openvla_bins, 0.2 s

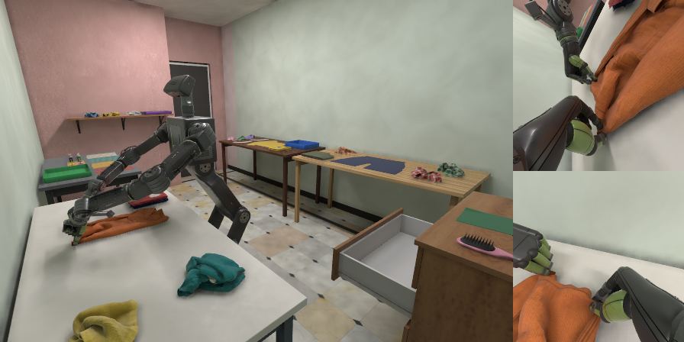R -864 271 1223, 32 93 -18, -80 17 -57, 0, tips 17 38 125, 16 53 126, 7 43 67, -10 40 59, -21 40 53. L -789 306 1088, -30 95 9, 61 27 -75, 0, tips 15 -36 124, 16 -57 125, 6 -44 73, -9 -41 64, -22 -39 59. Base. Camera 1370, -2 -96 -27

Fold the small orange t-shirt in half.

128 126 128 128 128 128 1 128 128 128 128 128 128 128 128 127 128 129 127 128 129 127 128 128 127 128 128 128 0 128 128 128 128 128 128 128 128 128 128 128 128 128 128 128 128 128 128
